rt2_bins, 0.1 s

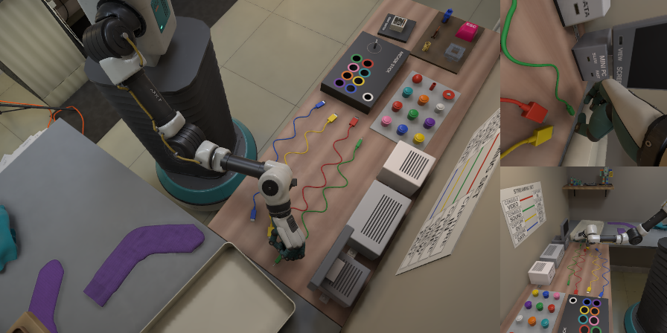R 529 -544 39, -27 -58 -77, 90 -43 0, 10, tips 17 29 106, 18 65 108, 6 44 75, -10 40 66, -21 39 60. Base. Camera 565 -708 1012, -17 39 -91, 97 22 -9

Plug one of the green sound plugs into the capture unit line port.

0 127 126 123 128 128 125 227 128 128 128 128 128 128 128 128 128 128 128 128 128 128 128 128 128 128
